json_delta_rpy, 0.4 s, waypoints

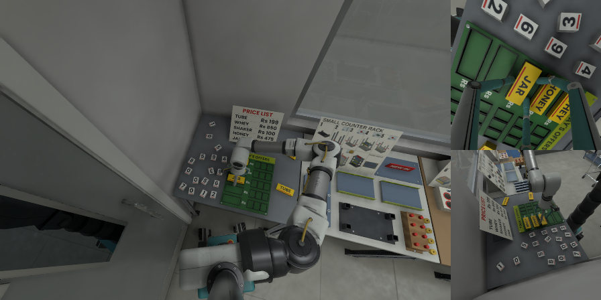R 425 -125 30, 2 -1 -100, 93 -36 2, 54, tips 0 -35 200, 27 17 199, -27 18 199. Base. Camera 43 -15 1154, 45 -5 -89, -12 -99 0

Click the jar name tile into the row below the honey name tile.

{"arm": {"position": {"x": -13.2, "y": 5.4, "z": 16.1}, "rotation": {"roll": 0.1, "pitch": 0.6, "yaw": 0.0}, "grip": 0.38, "thumb": {"thumb_x": 0.0, "thumb_y": -5.2, "thumb_z": 0.0}, "index": {"index_x": 5.7, "index_y": 3.2, "index_z": 0.0}, "middle": {"middle_x": -5.7, "middle_y": 2.9, "middle_z": 0.0}}, "base": {"forward": 0.1, "left": 0.2, "turn_left": 0.0}}
